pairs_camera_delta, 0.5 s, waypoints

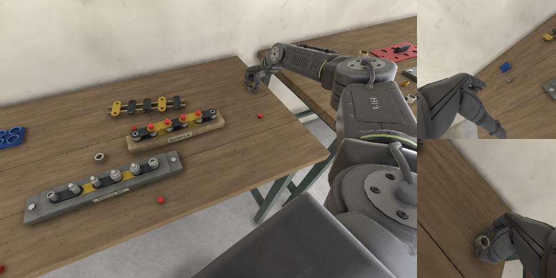R 174 -214 817, 0 63 78, -54 -66 53, 17, tips 12 19 104, 13 61 105, 5 36 62, -8 34 55, -18 33 50. L -566 88 208, 0 63 78, 54 66 -52, 81, tips 13 10 103, 18 -89 104, 3 -90 105, -11 -90 102, -24 -88 86. Base. Head -33 51. Camera 520, 0 -62 -78

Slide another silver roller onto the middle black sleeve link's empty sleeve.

R: position x=+0 y=+0 z=+0 grip=-5 thumb thumb_x=+1 thumb_y=+4 thumb_z=+0 index index_x=+0 index_y=-6 index_z=+0 middle middle_x=+0 middle_y=+0 middle_z=-1 ring ring_x=+0 ring_y=+0 ring_z=+0 little little_x=+0 little_y=+0 little_z=+0 | L: position x=+0 y=+0 z=+0 rotation rx=+0.0 ry=+0.0 rz=+0.0 | base forward=+0 left=+0 turn_left=+0.0
